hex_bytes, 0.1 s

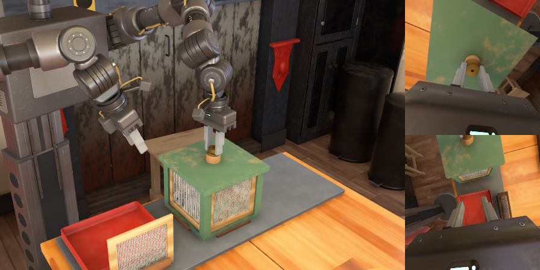R -147 518 948, 34 91 25, 59 0 -81, 40. L 43 591 1064, 0 100 0, -71 0 70, 27. Base. Camera 1714, 1 46 89, 100 -2 0

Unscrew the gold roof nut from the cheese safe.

800800800800800800A358008008007FF7FE55CFFF800800800
